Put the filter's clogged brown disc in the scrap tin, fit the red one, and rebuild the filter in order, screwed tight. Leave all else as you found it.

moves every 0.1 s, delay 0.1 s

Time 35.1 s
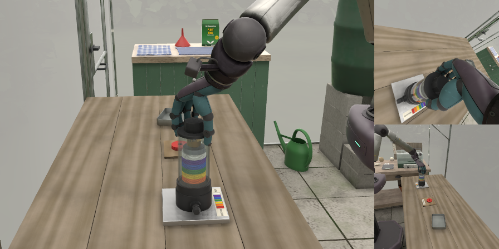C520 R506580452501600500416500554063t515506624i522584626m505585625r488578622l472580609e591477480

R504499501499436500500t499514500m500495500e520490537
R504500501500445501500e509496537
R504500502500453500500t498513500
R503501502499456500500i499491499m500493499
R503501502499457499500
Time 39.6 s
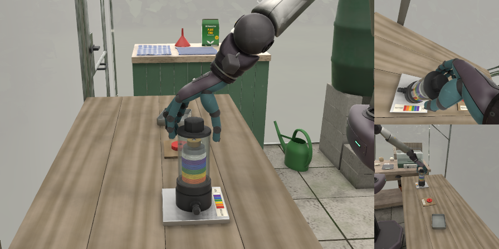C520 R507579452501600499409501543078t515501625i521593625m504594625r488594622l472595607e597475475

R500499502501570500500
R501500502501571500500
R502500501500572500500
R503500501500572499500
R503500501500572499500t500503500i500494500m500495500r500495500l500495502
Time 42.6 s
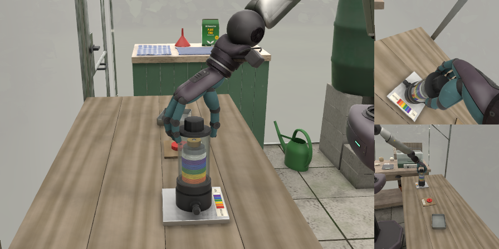C520 R507579451500600501409501459063t516507625i521585625m505587625r488580622l472581609e595475498

R502500503499457499500
R502500504499446499500
R502499504499436499500
R501499505499430500500
R501499505499428500500
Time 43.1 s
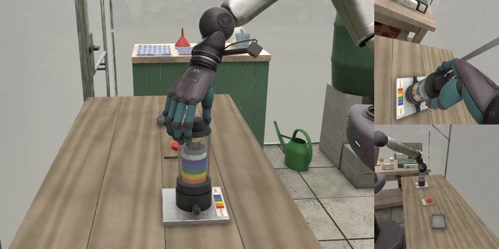C520 R508579452500600501476501403063t515507625i521584625m505586625r487580622l472581609e580495528

R500499505499427500500
R500499505499427500500
R499499504500427500500
R499499503500427499500
R498499503501427499500
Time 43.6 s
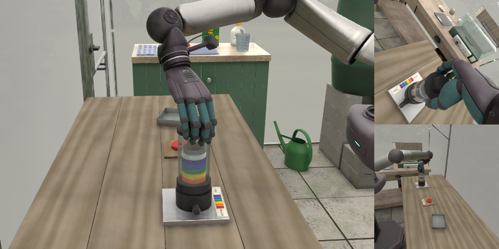C520 R508579453499600500566501425063t515507625i521584625m505586625r487580622l472581609e557518524

R499499502500438499500
R499499501500461499500
R500499501500482500500
hold
hold
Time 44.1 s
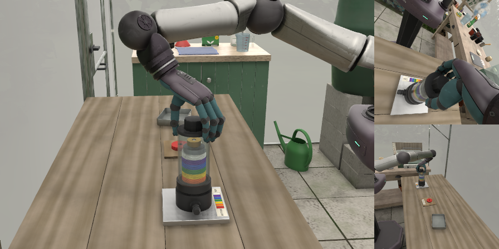C520 R508578453500600500596500472063t515507625i521584625m505586626r487580622l472581609e550523510

hold
R500499501500502500500t499507500i499495500m500497500r500499500
R501499501500508500500t500501500i500499500m500499500r500499500
R501500501500527500500t500498500i500502500m500502500r500502500l500502500e508497522
R501500500500548500500t500496500i500504500m500504500r500504500l500504500
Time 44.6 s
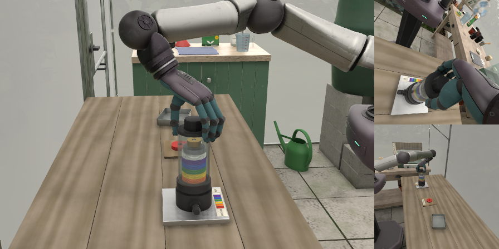C520 R508579453500600500593500463066t515505625i522586625m505587626r487580622l472581609e551523512

R502499500500564500500t499494500i500508500m500507500r500512500l500511499
R502498500500570500500t500496500i499508500r500512500l500512498
R503498500499572500500i499504500e548463544
R502499500499572500500m499500500
R502499500499572501500i500499500
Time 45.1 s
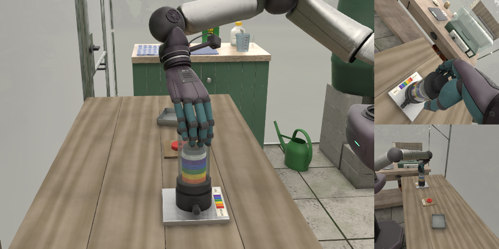C520 R508579452500600501520501402078t515500625i521594625m504594626r487593622l472594607e567510531

R501499500499572501500
R501500499499572501500
R501501500500570501500
R500500500500561501500
R500498501500550502500
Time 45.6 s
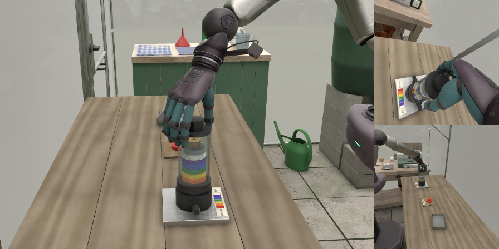C520 R508579452502600501427502432078t515500625i521593625m504593626r487594622l472594607e589481513

R499497501499542502500e528472432
R500497501500539501500e522482441
R500497501500538501500
R500497501500537501500e515493452
R500496501500537501500
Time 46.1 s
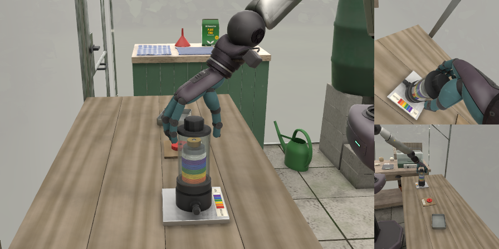C520 R508579452501600500401501484078t515500625i521593625m504593626r487594622l472594607e598473487

R500497501501540501500
R499498501501550501500
R499499501501560501500
R499498502501568501500
R500499502501571501500
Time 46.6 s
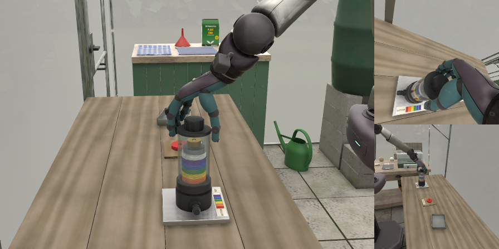C520 R507579452500600499417501556078t515500625i521593625m504593626r487594622l472594607e597476470

R501499503501571500500
R501500502500571500500
R502500502500572499500
R503501501500572499500t500503500i500495500m500495500r500496500l500496502
R503501502500572498500
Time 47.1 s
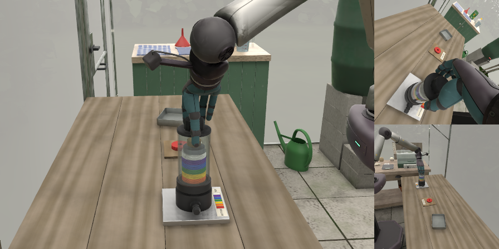C520 R506578453499600500509500600076t515501625i521592625m504592626r487593622l472593608e581488456

R503500502499565499500t500503500i500495500m500495500r500496500l500496501
R502500501499547499500t500503500i500495500m500495500r500496500l500494501
R502500501499526499500t500503500i500495500m500495500r500496500l500494500
R502500501499511499500t500503500i500495500m500495500r500496500l500495500
Rt500499500i500499500m500499500r500494500l500497500
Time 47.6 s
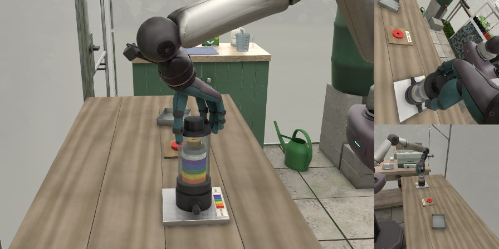C520 R507578453499600501566500575065t515504625i521585625m504585626r487586622l472584609e571498454

R502500500499500499500t500504500i500498500m500499499r500494500l500498500
R501500500500491500500t500510500i500496500m500498499
R501500500500470500500t500514500i500494500m500497499
R501499500500448500500e528474503
R501499500500434500500t500513500i500492500m500494500r500498500l500498500
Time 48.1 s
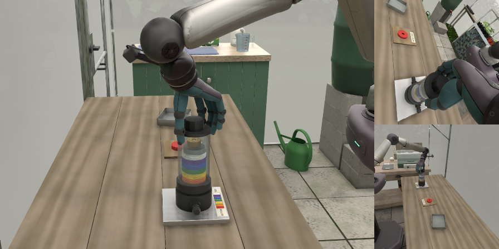C520 R506579453500600500544500590063t516506625i521584625m504585625r487580622l472582609e575494454

R502499500500428500500
R502499499500427500500
R503499499500427500500t499513499
R503499499500427500500
R503499500500428500500
